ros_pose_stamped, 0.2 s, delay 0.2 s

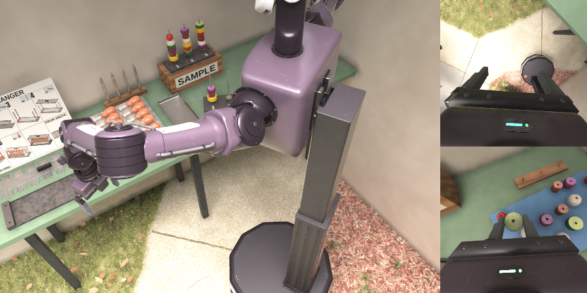R 401 -627 99, 47 -53 -71, -75 -66 0, 39. L 451 428 293, 0 0 -100, 0 -100 0, 110. Base. Camera -237 761 1245, 37 -54 -76, -86 -50 -7
right_pose: {position: {x: 0.4009, y: -0.6266, z: 0.0992}, orientation: {x: 0.841, y: -0.383, z: 0.348, w: 0.158}}
right_gripper: {position: 0.0391}
left_pose: {position: {x: 0.4513, y: 0.4285, z: 0.2933}, orientation: {x: -1.000, y: 0.000, z: 0.001, w: 0.000}}
left_gripper: {position: 0.1100}
base: {forward: 0.0000, left: 0.0000, turn_left: 0.000}

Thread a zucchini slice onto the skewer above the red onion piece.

right_pose: {position: {x: 0.3727, y: -0.5267, z: 0.1736}, orientation: {x: 0.854, y: -0.355, z: 0.352, w: 0.146}}
right_gripper: {position: 0.0296}
left_pose: {position: {x: 0.4513, y: 0.4294, z: 0.2931}, orientation: {x: -1.000, y: 0.000, z: 0.001, w: -0.001}}
base: {forward: -0.0001, left: 0.0002, turn_left: 0.000}
